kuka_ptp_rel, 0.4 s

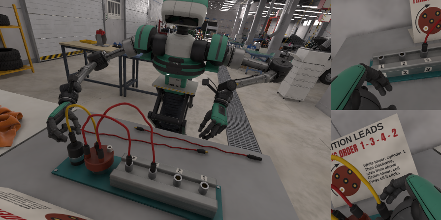R joints 47 56 -52 84 86 -21 47, 638 -231 139, 28 79 -54, 94 -33 0, 32, tips 15 24 124, 24 71 125, 6 71 125, -10 40 66, -21 39 59. L joints 50 86 -64 137 38 -50 95, 427 217 144, 14 -39 -91, -95 -31 -1, 25, tips 16 -27 124, 24 -67 126, 6 -67 125, -10 -40 66, -21 -39 59. Torso joints 284. Base. Camera 988 176 523, -86 -19 -48, -28 95 11

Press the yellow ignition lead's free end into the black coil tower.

R: PTP_REL {A1 0.01, A2 -0.04, A3 0.01, A4 -0.05, A5 0.00, A6 -0.01, A7 -0.03}
R: GRIP(10.0)
R: SET_thumb({thumb_x -0.6, thumb_y 11.1, thumb_z 0.6})
R: SET_index({index_x -0.3, index_y -12.6, index_z 0.1})
R: SET_middle({middle_x -0.3, middle_y -11.3, middle_z 0.2})
L: GRIP(24.9)
